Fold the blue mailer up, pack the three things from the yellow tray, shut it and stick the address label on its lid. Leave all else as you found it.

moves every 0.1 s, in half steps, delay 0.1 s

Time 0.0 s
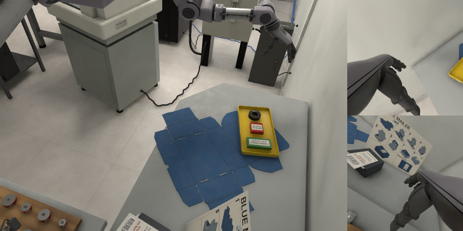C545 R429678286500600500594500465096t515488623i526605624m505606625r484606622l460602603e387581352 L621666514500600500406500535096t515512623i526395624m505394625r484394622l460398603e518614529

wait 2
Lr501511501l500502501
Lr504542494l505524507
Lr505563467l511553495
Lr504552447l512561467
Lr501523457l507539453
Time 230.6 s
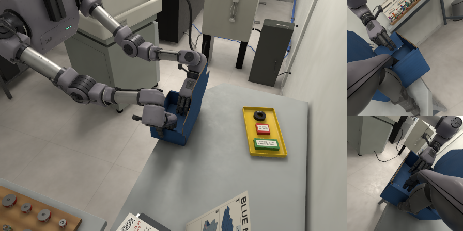C545 R490710436502600499539500592041t515529625i524584625m505586625r488544555l472540551e411664450 L514717486500600496540503591096t515512623i526394624m505393625r484394622l460398603e451666536

R485526490
Lm500510504
hold
hold
R488520493495504509500t500513497i500500501m500501500
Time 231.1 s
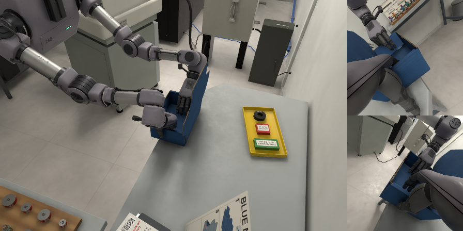C545 R490710436502600500539499592041t516529625i524584625m505586625r488544555l472540551e412663449 L514717486500600496541503591096t515512623i526394624m505393625r484394622l460398603e451666536

R489516499485504515500t500512497r500499501
R492510502481504515500
R494504506481504515500t500511497i500498500 Lm500510503
R495506509479502514500t501514495i500495499m500497499 Lm500509503
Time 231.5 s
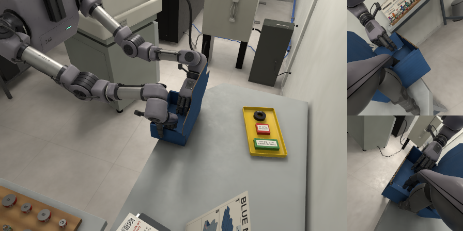C545 R489710435495599486540515590038t515533625i524585626m505587625r488543555l472540551e413662453 L513717486500600496541504591096t515512623i526394624m505395625r484394622l460398603e451666536

R496510511480500512500t502515495i500494499m500496500 Lm500508503
R496512511481500510500t502515495m500496499
R497512514481500510500t502511497i500499500m500499500 Lm500507503
R499512515481500510500t501508498i500502500m500502500 Lm500506503
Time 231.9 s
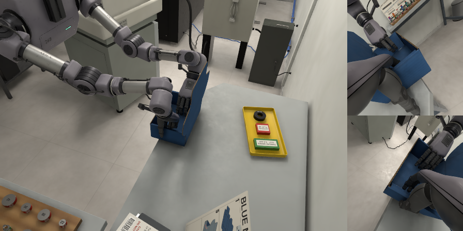C545 R489711435487595471539532587032t515535624i524581625m505583624r488543556l472540551e416659458 L513717485500600496541504591096t515512623i526394624m505396625r484394622l460398603e451666536

R498514517484500509500t501506499i500504500m500504501 Lm500505503
R498514520484500509500t500504499r500499501l500500501
R498514520484500509500t500504499i500503500m500503500r500499503l500499502 Lm500504503
R498512520t500510498i500501500m500501500 Lm500503503
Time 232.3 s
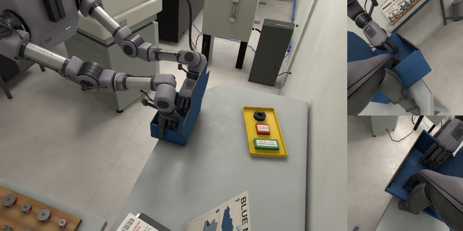C545 R489711435481590460537544582041t515529625i524584625m505587625r488542557l472540552e418656462 L513717485500600496541503591096t515512623i526394624m505397625r484394622l460398603e451666536

R498510520494498503500t501517496i500497500m500497500 Lm500502503
Rt502526493i499492500m500493499
Rt503534488i499488499m500489498r500500499l500501499 Lm500501503
Rt503533488i499488499m500489498r500501498 Lm500500503
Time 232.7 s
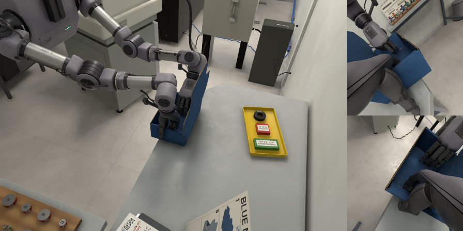C545 R489711435480588458536547581039t516531624i524583625m505586625r488542559l473539553e419655463 L513717485500600496541504591096t515512623i526394624m505397625r484394622l460398603e451666536

Rt503530488r500501498l500501498
Rr500500498 Lm500498503
Lm500497503
R496510520 Lm500495502
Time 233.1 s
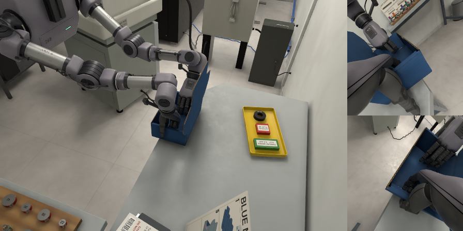C545 R490711435481589458536546581027t516538622i523579625m505581624r488543557l472540551e419655463 L514717486500600496540503591096t515512623i526394624m505399626r484394622l460398603e451666536

R496510520 Lm500494502
R496510523 Lm500493502
Rt502525490 Lm500492501
Lm500491501
Lm500490500
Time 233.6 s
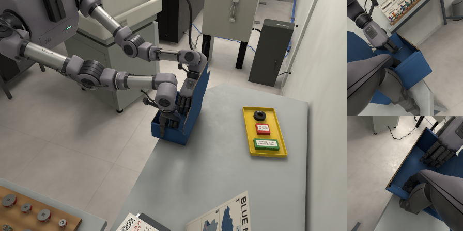C545 R490711435481589458536546581027t516538622i523578625m505580624r488544556l472540551e419655463 L514716486500600496540503591096t515512623i526394624m505398626r484394622l460398603e451666537

Lm500489500
Lm500489500
Lm500488500
Lm500488500
R494510519498502504500 Lm500487500
R494508515
R492506511498500504500 Lm500486499
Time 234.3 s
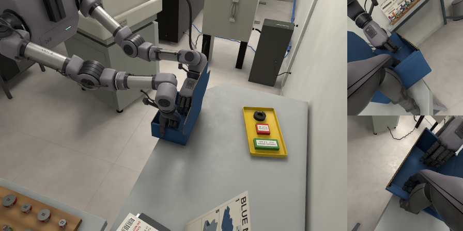C545 R490711435481589459536545581026t516538622i523578625m505580624r488544556l472540551e419655463 L514717486500600497540503591096t515512623i526394624m505396626r484394622l460398603e452666537

R491506509
R492504507 Lm500487499
R490504506499502502500
R491504504
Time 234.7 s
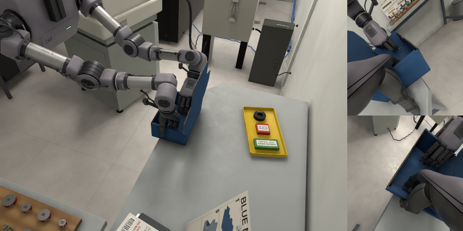C545 R489711435481589459536545582025t515538622i523577625m505579624r488544556l472540551e419656462 L514717487500600497540503592096t515512623i526394624m505393625r484394622l460398603e452666537

R492502502499502502500r500499499
hold
hold
Lm500492500
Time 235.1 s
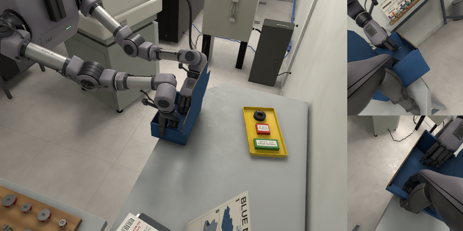C545 R489711435481590460536544582024t515539622i523577625m505578624r488544557l472540551e418656462 L514717487500600497540503592096t515512623i526394624m505390625r484394622l460398603e452666537

Lm500494500
Lm500495501
Ri500494500 Lm500496501
hold
Lm500497501
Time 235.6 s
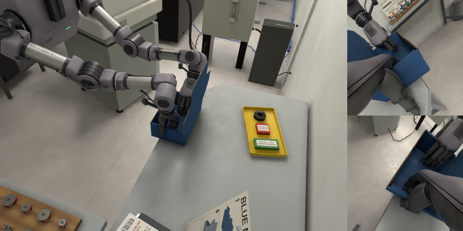C545 R489711435481590460536544582024t515539622i523577625m505578624r488544557l472540551e418656462 L514717487500600497540503592096t515512623i526394624m505390625r484394622l460398603e452666537

Rm500497500 Lm500497501
Lm500498501
R493502501501502498500t502519493i500496499m500498500 Lm500498501
R493500501513502493500t501506498i500499500m500499500r500499500 Lm500499501
